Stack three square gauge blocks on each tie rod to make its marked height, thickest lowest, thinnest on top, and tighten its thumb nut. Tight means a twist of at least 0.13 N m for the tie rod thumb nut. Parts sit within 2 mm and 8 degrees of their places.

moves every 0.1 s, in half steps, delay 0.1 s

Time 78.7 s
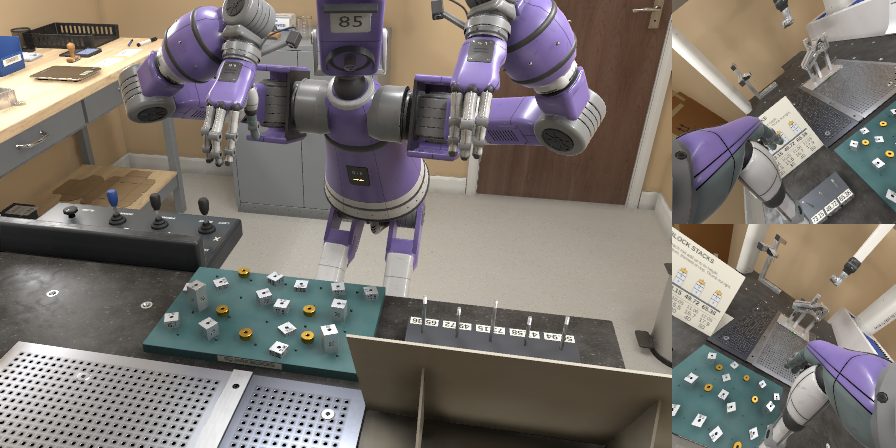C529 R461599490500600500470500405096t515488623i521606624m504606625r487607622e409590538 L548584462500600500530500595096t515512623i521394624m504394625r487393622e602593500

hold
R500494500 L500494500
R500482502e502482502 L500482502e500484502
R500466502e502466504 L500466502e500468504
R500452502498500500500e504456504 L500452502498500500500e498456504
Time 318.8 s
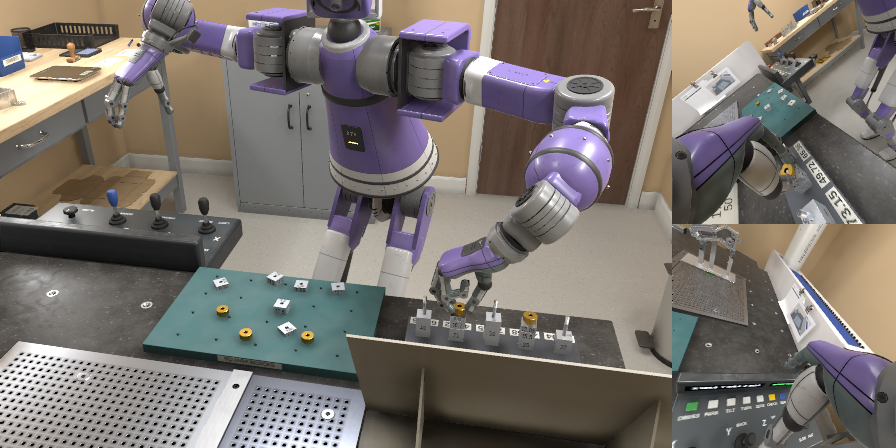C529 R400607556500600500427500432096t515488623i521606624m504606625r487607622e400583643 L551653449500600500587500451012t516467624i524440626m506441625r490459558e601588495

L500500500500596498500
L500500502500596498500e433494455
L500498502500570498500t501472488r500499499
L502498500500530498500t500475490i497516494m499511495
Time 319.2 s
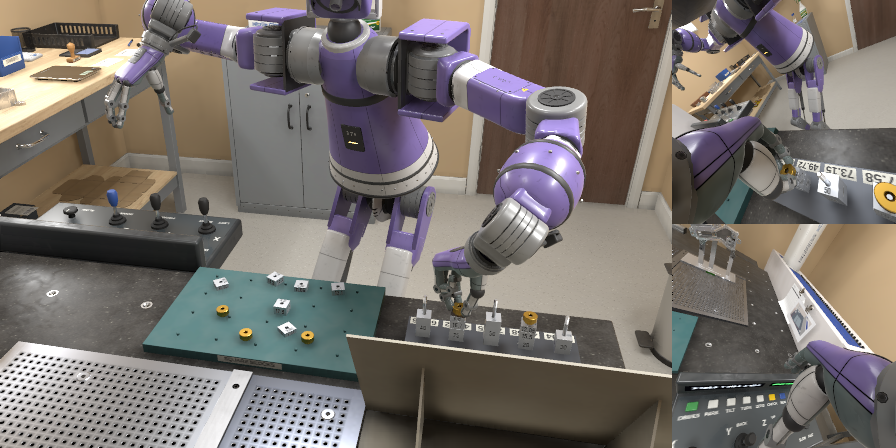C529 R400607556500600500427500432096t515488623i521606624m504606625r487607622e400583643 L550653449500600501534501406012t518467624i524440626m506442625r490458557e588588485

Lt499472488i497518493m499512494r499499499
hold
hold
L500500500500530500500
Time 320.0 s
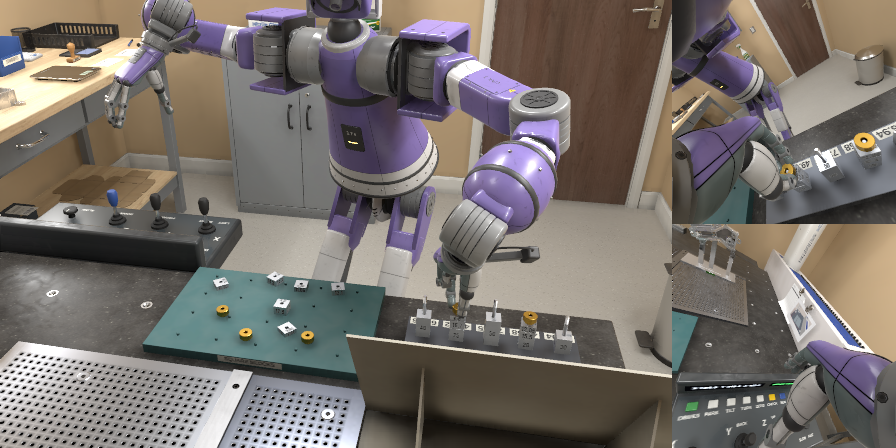C529 R400607556500600500427500432096t515488623i521606624m504606625r487607622e400583643 L550653449500600500486500401011t518467624i524440626m505442625r489457556e582588482

Lt497472488
L502498500500502500500
hold
Lt495473488i497519492m501510495
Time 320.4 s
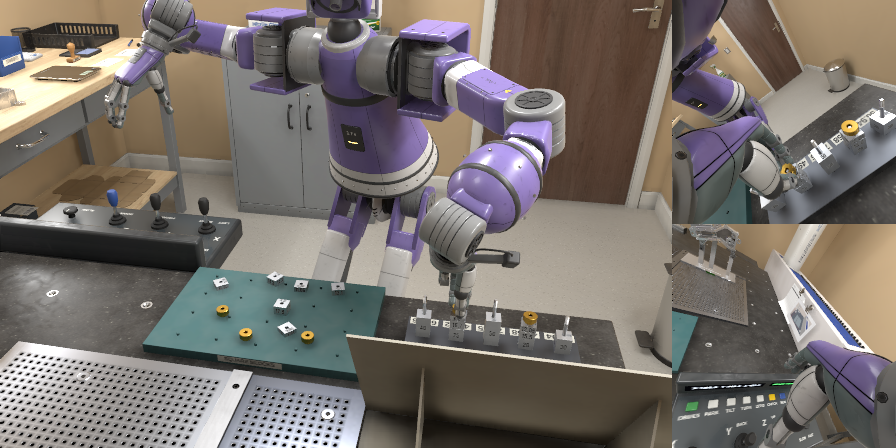C529 R400607556500600500427500432096t515488623i521606624m504606625r487607622e400583643 L550653449500600500475500403011t519467624i524439626m505443625r489457556e581588482

hold
hold
Lt497485495i497509497m500505497
L502498500500498500500t501500500i499499500m499500500
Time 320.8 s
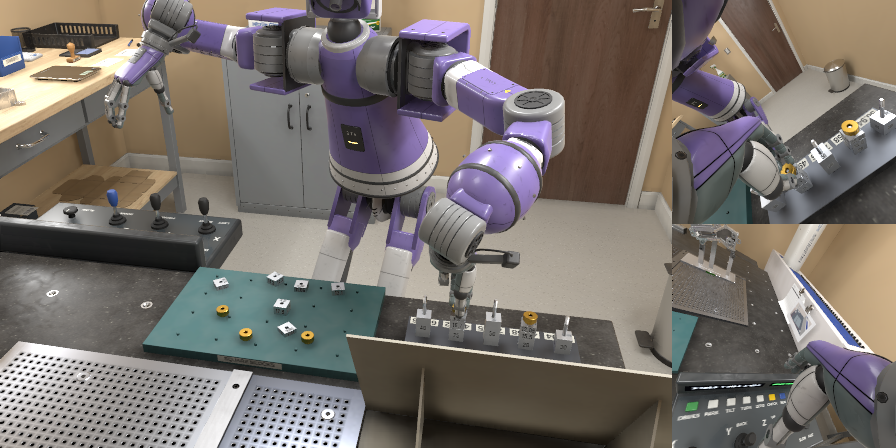C529 R400607556500600500427500432096t515488623i521606624m504606625r487607622e400583643 L550653449500600500475500403011t518467624i526440626m506442625r489457556e581588482

L502498500500494500500t500501500i499499500m499499500
L502498500500486500500t500501500i500499500m500499500
L502500500500452500500t500501500i500498500m500498500e516498509
L502500500500416500500t500502500i500497500m500498500
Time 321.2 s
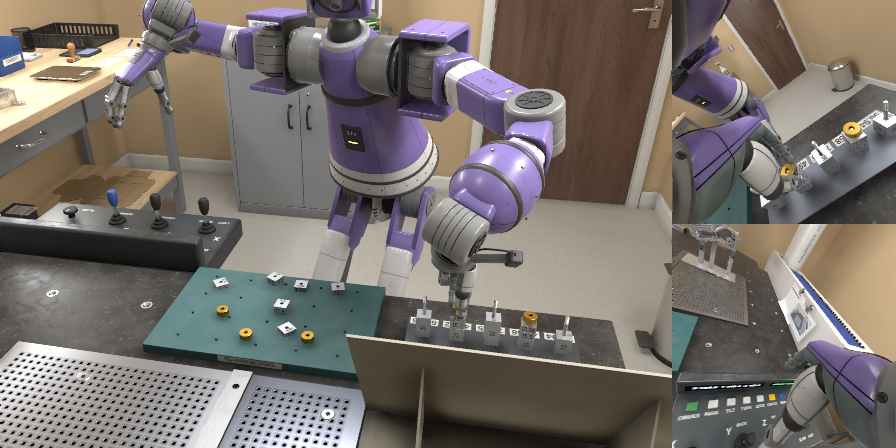C529 R400607556500600500427500432096t515488623i521606624m504606625r487607622e400583643 L550652449500600500485500401016t519470624i525438626m505440625r489457556e582588483

L502500500500400500500t499506500i499493500m500492500r500501504
L502500500500396500500t497507500i499495499m501491499r501502506
L500500500500396500500t497503500m502493499r501502508e569494545
L500498502498394500500i500500499m501498500
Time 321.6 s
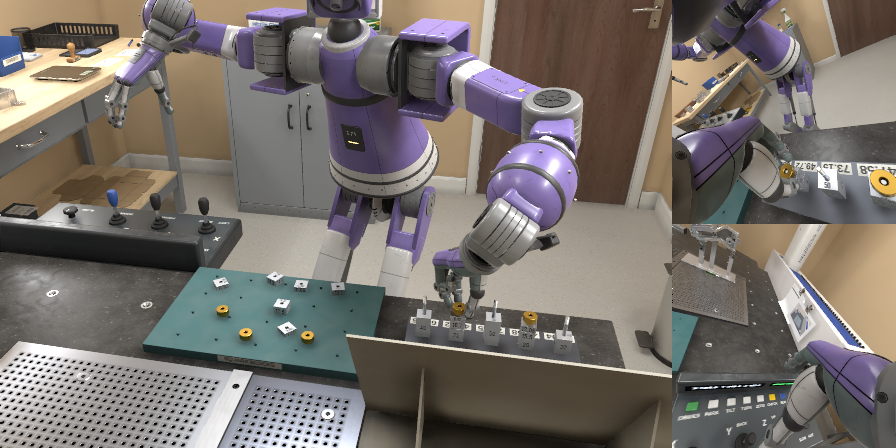C529 R400607556500600500427500432096t515488623i521606624m504606625r487607622e400583643 L551652449501600500555500417029t517476624i524432626m505432625r490459560e595589490

L500498502498396502500r500501504
L500498500501404504500t499499500r500500502
L498498500501440504500m500501500
Lr500500501
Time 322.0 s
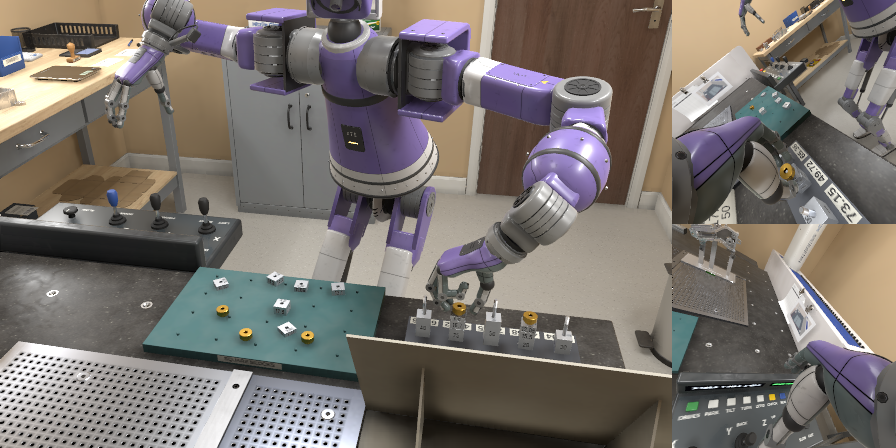C529 R400607556500600500427500432096t515488623i521606624m504606625r487607622e400583643 L551652449501600501596499473028t515475624i524432625m506431625r490460565e608588501

hold
L500502500500500500500
hold
L500500500t500498500i500502500m500502500
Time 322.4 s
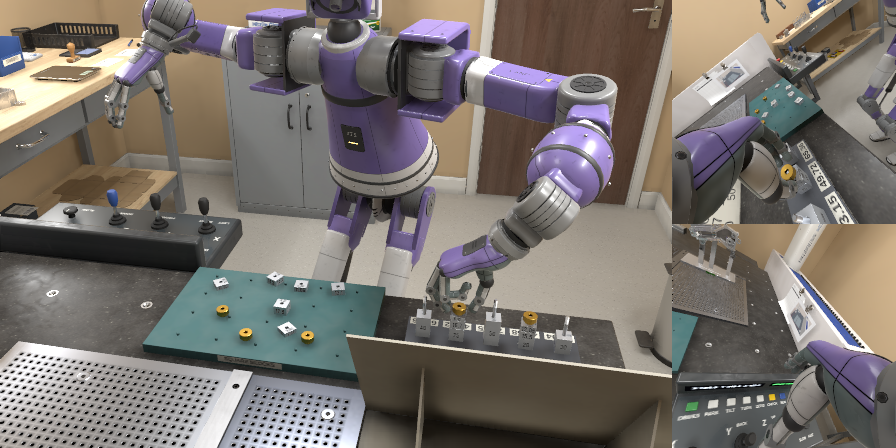C529 R400607556500600500427500432096t515488623i521606624m504606625r487607622e400583643 L551652449500600501597500477027t515474624i524432625m506432625r490460566e608588502

Lt500496500i500504500m500505500
L500500500500502500500t500496500
L500500500500504500500t500496500i500504500m500505500
L500502500500504500500t500496500i500504500m500505500
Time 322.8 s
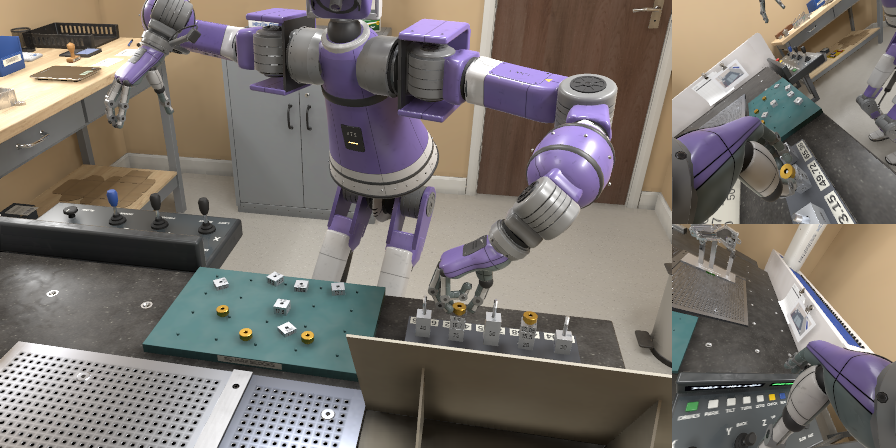C529 R400607556500600500427500432096t515488623i521606624m504606625r487607622e400583643 L551652449500600501597500476019t515470624i524436625m506437625r490460566e608588502

L498502500500506500500i500504500m500505500
L500502500500514500500t500501500i500504500m501500500
L500502500500544500500i500505500m500499500
L500502500500570500500t500493498i499502499m500504498e451498453
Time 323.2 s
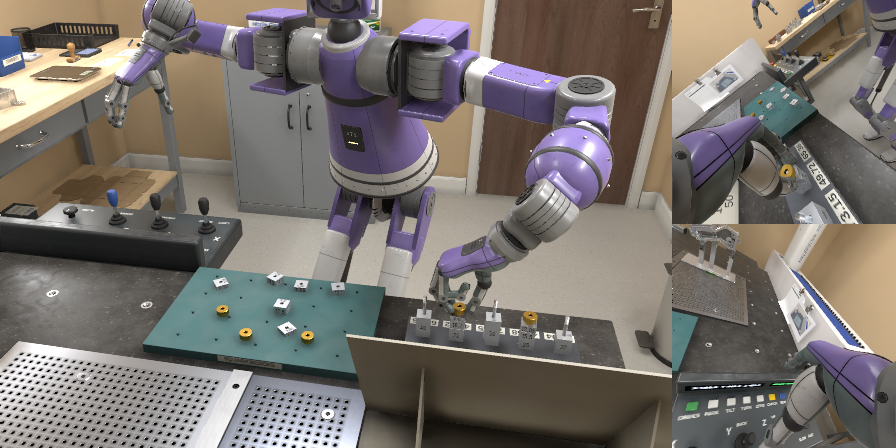C529 R400607556500600500427500432096t515488623i521606624m504606625r487607622e400583643 L550652449500600500592500460017t515471624i524439626m506438626r490460566e605589498

L500500500500552500500t501481494i498507497m499510496r500500498
Lt502471489i497512495m499515494r500500497
Lt502469487i497515494m499515493
L500498500500500500500t500477492i498511496m500511495r500500497
